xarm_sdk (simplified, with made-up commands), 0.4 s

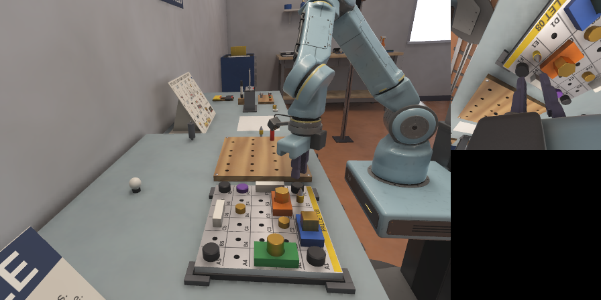R 395 252 77, 1 0 -100, 58 81 1, 21. Base. Camera 489 820 359, 13 -92 -38, -99 -12 -5
arm.set_servo_cartesian([394.9, 252.4, 76.9, 179.5, 0.2, 144.3])
arm.set_gripper_position(253)
base.move(0.0, 0.0, 0.0)

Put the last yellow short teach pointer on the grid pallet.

arm.set_servo_cartesian([409.7, 142.6, 82.8, 180.0, 0.3, 110.3])
arm.set_gripper_position(288)
base.move(0.0, -0.1, 0.0)
